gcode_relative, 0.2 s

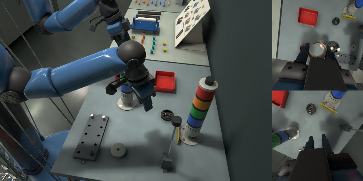R 544 -87 992, 21 15 -97, 57 -82 0, 28. L 456 139 1065, 38 -1 -93, -4 -100 0, 54. Base. Camera 544 -560 1503, -5 72 -69, 100 9 2

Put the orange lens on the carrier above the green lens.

T1 G91 G1 X-0.4 Y0.2 Z-0.4
T2 G91 G1 X3.4 Y-40.1 Z16.1 A0.0 B0.0 C0.0 S48.5
